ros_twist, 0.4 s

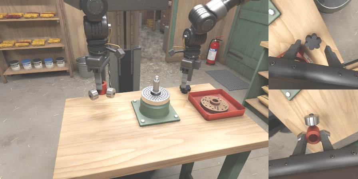R 418 -207 121, 0 0 -100, 90 -43 0, 37. L 384 186 57, 1 0 -100, -67 75 0, 68. Base. Camera 1030 -253 462, -82 24 -52, 27 96 1

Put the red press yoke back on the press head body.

right_twist: {linear: {x: 0.046, y: 0.131, z: 0.187}, angular: {x: 0.00, y: 0.00, z: 0.00}}
right_gripper: {position: 0.000}
left_twist: {linear: {x: 0.000, y: 0.000, z: 0.000}, angular: {x: 0.00, y: 0.00, z: 0.00}}
left_gripper: {position: 0.068}
cmd_vel: {linear: {x: 0.000, y: 0.000}, angular: {z: 0.000}}
